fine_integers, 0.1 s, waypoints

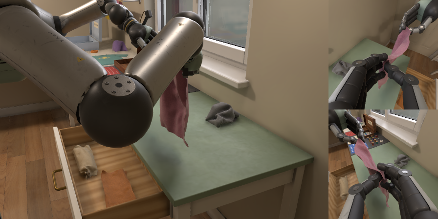R 556 -101 1091, 41 78 -47, 89 -46 1, 0, tips 0 -9 146, 23 -3 145, 0 8 149, -23 -1 145. L 552 81 1096, 39 -77 -51, -89 -45 0, 0, tips 0 9 145, 23 0 145, 0 -8 149, -23 0 144. Base. Camera 130 -896 1327, 37 84 -39, 91 -41 -1
55570,-10054,109063,-19750,-12121,-11900,0,0,-903,14622,2303,-349,14489,0,815,14864,-2303,-138,14504,55171,8058,109618,20054,-12348,11392,0,0,889,14512,2303,27,14483,0,-758,14903,-2303,-26,14443,0,0,0

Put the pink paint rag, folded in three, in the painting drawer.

55418,-10077,109603,-19763,-12627,-11359,7,0,153,14177,2303,-379,14473,0,-172,14478,-2303,-167,14489,55021,8278,109503,19930,-12715,11105,13,0,0,14113,2303,83,14469,0,356,14411,-2303,-33,14440,-62,7,1
